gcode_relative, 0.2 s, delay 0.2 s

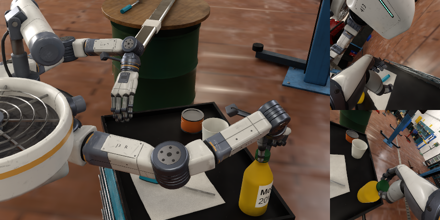R 531 -402 1123, 2 3 -100, 87 48 3, 30, tips 15 23 124, 26 67 125, 6 69 125, -10 41 57, -22 42 51. L 344 28 1085, 0 -20 -98, 82 56 -11, 53, tips 15 -13 124, 21 -81 126, 4 -80 125, -13 -80 121, -27 -82 109. Camera -227 -941 1829, 51 67 -54, 80 -59 3

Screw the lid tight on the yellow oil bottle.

T1 G91 G1 X-0.1 Y-0.1 Z0.0 A0.0 B-0.2 C-8.2 S15.3
T2 G91 G1 X0.0 Y-0.1 Z0.0 A0.0 B0.0 C0.0 S52.6
